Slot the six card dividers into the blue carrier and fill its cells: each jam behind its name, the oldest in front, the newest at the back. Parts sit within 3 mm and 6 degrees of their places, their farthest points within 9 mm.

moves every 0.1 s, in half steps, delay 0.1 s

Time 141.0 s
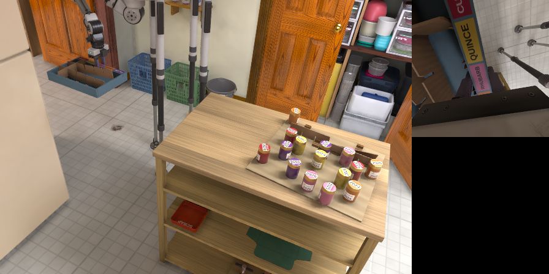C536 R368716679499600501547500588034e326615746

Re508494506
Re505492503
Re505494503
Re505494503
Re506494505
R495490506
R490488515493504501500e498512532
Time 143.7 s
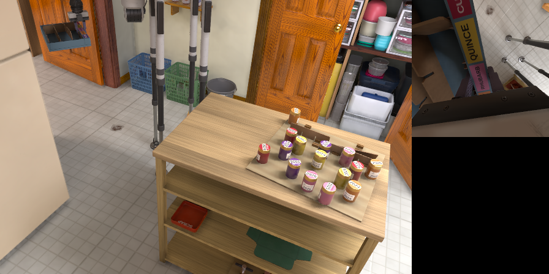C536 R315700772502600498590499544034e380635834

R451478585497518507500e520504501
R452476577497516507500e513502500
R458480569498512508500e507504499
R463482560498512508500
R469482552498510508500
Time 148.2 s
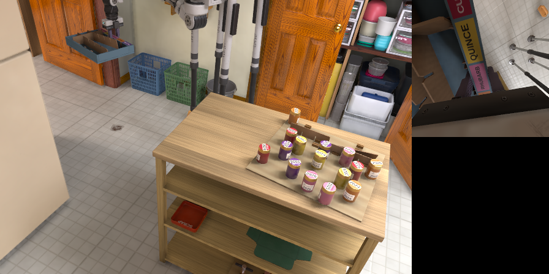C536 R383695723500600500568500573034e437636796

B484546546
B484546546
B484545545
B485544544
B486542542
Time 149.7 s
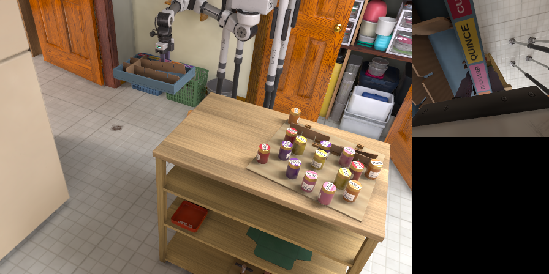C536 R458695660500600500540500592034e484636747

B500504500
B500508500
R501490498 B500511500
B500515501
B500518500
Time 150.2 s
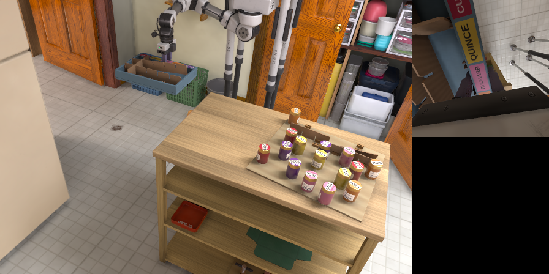C536 R461695659500600500540500592034e488635745

B501522500
B501525500
B501528501
R501492498 B501530500
B501533500
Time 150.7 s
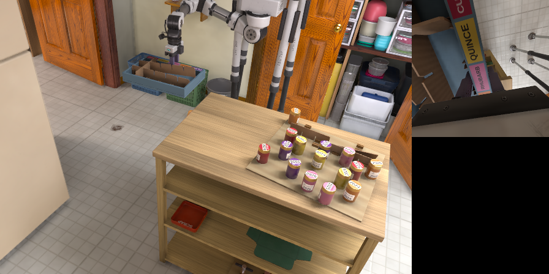C536 R473695653500600500540500592034e499636739

B501535500
B502538501
B502540501
B502542500
B501543500
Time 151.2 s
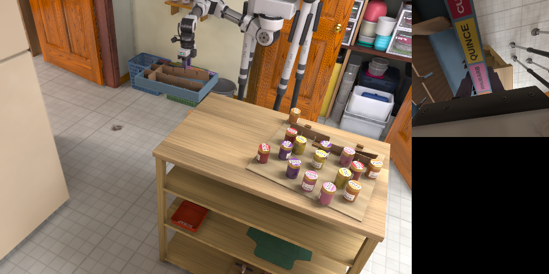C536 R490695644500600500540500592034e517636730

B501545500
B501546501
B502548501
B502548501
B502549500
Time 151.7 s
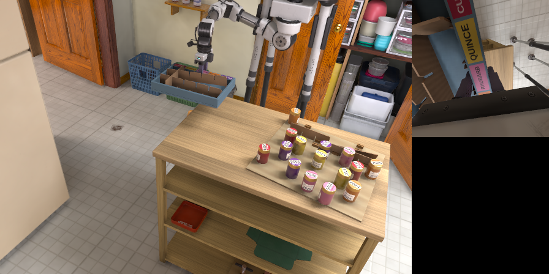C536 R511695633500600500540500592034e537636720

B502549500
B502550500
B502549501
B502549501
B502548500
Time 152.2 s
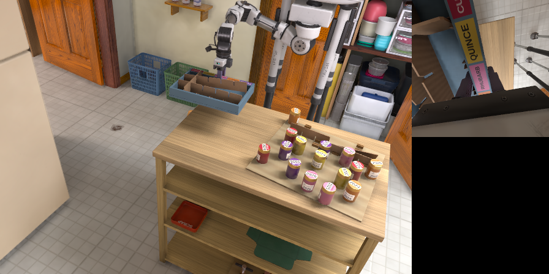C536 R534695622500600500540500592034e560636708

B501547500
B501546500
B501545501
B502544500
B502541501
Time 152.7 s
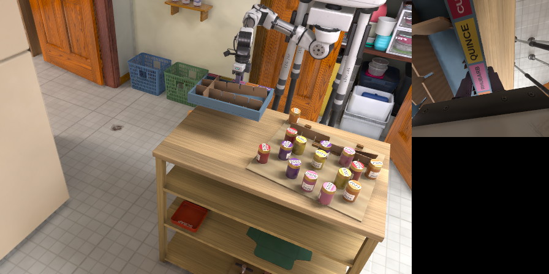C536 R554695612500600500540500592034e580636698

B502539500
B501537501
B501535500
B501533500
B501530500
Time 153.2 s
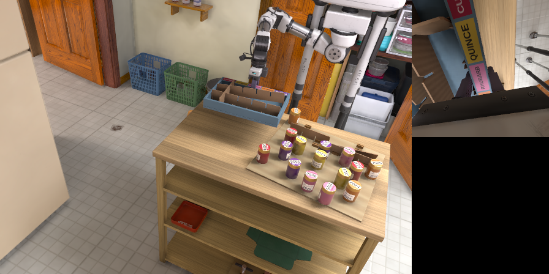C536 R571695603500600500540500592034e597636690

B501527500
B501523501
B501520500
B501517500
B500514500
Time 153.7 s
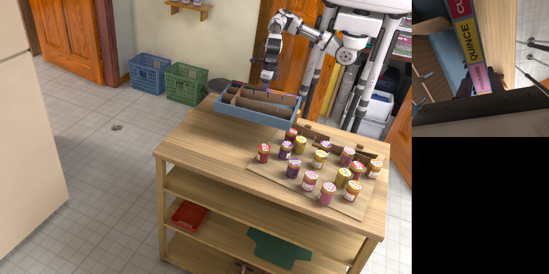C536 R581695598500600500539500592034e607636685

B500511500
B500508500
hold
hold
hold
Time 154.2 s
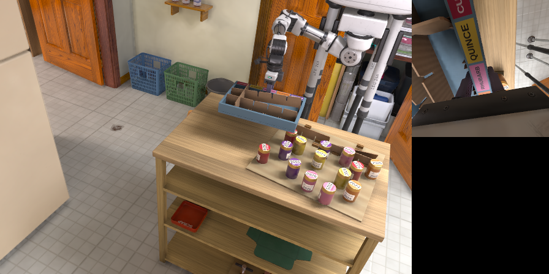C536 R584695596500600500539500592034e610636683

hold
hold
R500492500
R496494505
R489498510
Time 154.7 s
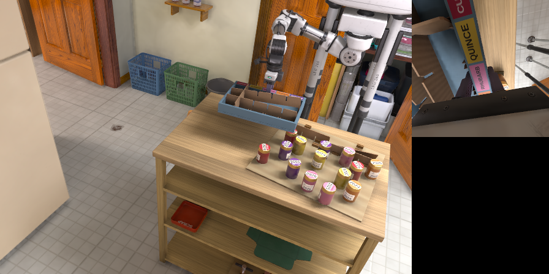C536 R584695597500600500539500592034e610636683

R476504517
R463512527
R447518537495502502500e503514512
R436524547494504504500
R429526551
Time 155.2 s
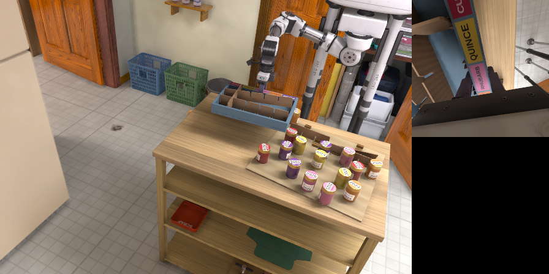C536 R574701604500600501540499592034e611639686

R429528552494504504500
R433528548e497520505
R440530542
R460538528
R478548514
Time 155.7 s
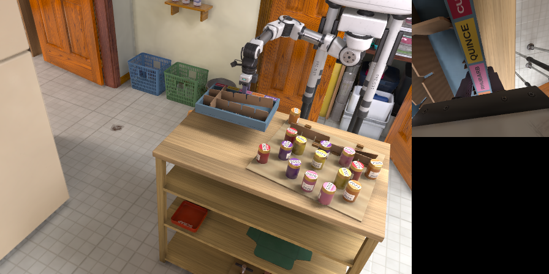C536 R558711616500600501542499591034e610646689

R494554504
R498552499494500504500e493528497
R501544498
R501534498
R503526499
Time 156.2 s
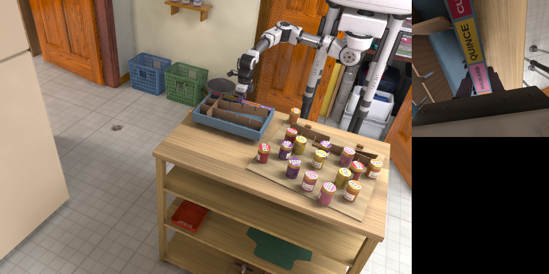C536 R557725617500600501542499591034e609653689

R501518498
R499508497
R499508497500500500521
R500504500
hold
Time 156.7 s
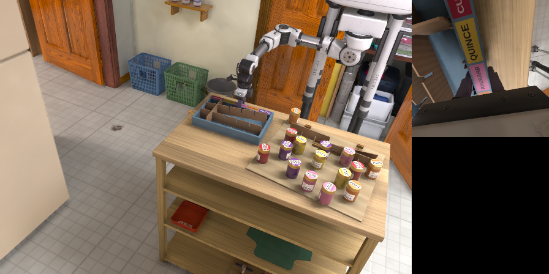C536 R557729616500600501542499591041e609656688

hold
hold
hold
hold
R500492500
R500482500
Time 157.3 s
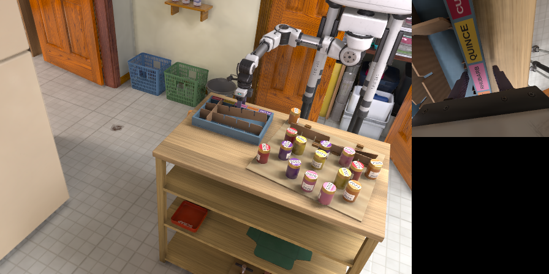C536 R557729616500600501542499591055e609656688

R500466500
R500452500e504470502
R500442500e503466499
R500442500e505466503
R500448500
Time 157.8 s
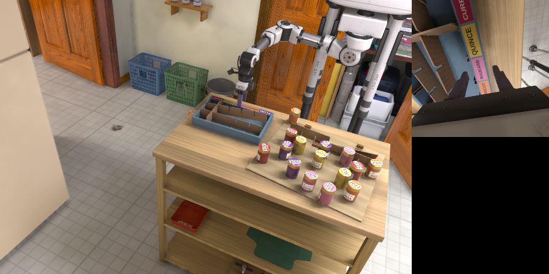C536 R557717616500600501542500591055e610649689

R500454500
R500464500
R500470500
R500482500
R500488500
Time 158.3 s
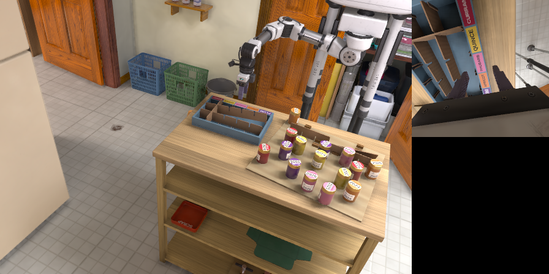C536 R557708617500600501542499591055e610646689

hold
R500498500
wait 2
R508498488498500499467
R515498474499500497500
R529494452498498495500e491492478
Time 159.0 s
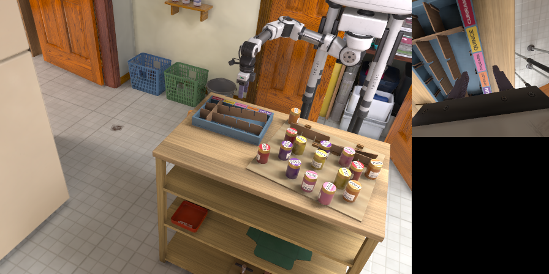C536 R558707615500600500542500591055e610646688

R541494433496500494500e485492466
R549494419496500494500e483496461
R550498418495500491500e479506455
R545504424497500492500e481508456
R540508435497500492500e484506459
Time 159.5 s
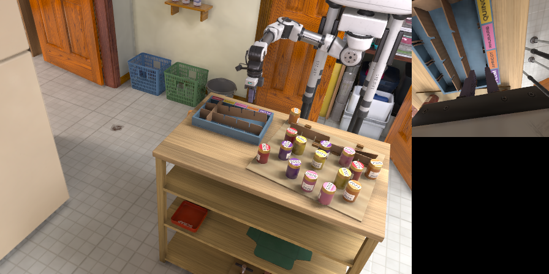C536 R569706598506600497541500591022e606645678

R532508447e489506468
R526506459497500496500
R518504471497500496500
R511502481
hold
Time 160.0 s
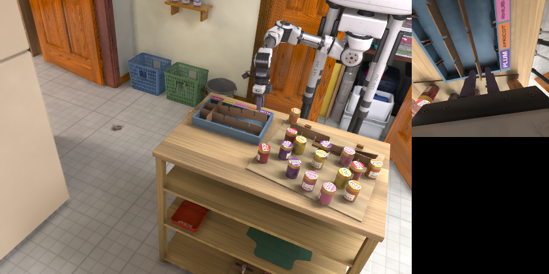C536 R575708587510599496542500591022e604647672

hold
hold
hold
R500510500
R503520499
R503530499
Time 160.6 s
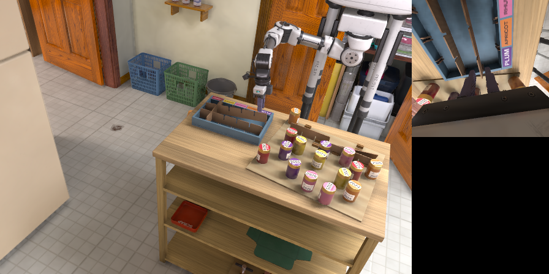C536 R576709586510599496542500591022e603648672

R503530499
R501526498
R501516498
R500508500
hold
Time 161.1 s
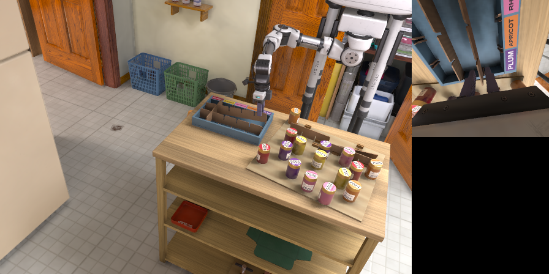C536 R576715586510599496542500591022e603651672

R500500500
R500500500500500500478
Re500494500
hold
hold
R500500500
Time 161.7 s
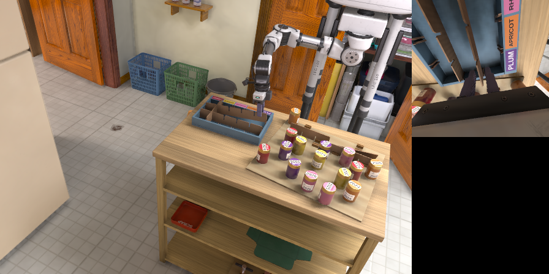C536 R576715586510599496542500591019e603650672

hold
R500500500
R500504500501500503500
R500508500
R501510498502500505500
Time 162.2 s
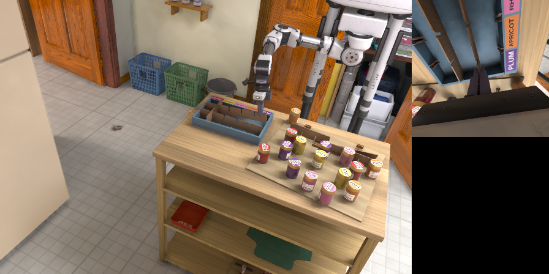C536 R576716586509599496541500591002e603651672

R503510499
R502508501501500503500
hold
hold
hold
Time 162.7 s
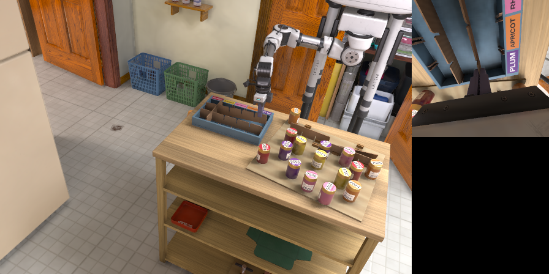C536 R577718586507600497542500591002e603651672

R500506500501500503500
R501514498502500505500
R501518498504500506500
R501520498504500506500
R502518501504500506500
R502516501504500506500e500494496
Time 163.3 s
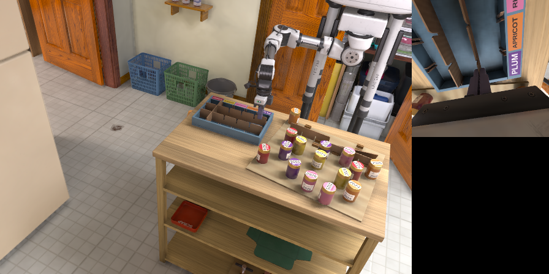C536 R577721585502600499542500591002e603651671

R500514500
R500512500501500503500
hold
hold
R500506500500500500521
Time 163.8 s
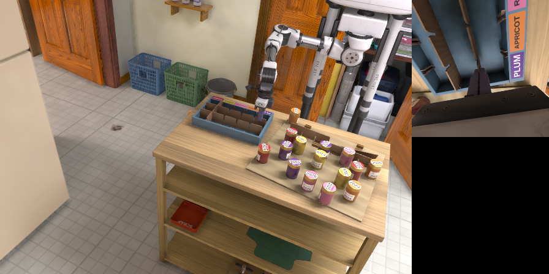C536 R577723585499600500542500591002e603651671

hold
hold
hold
hold
hold
R500498500
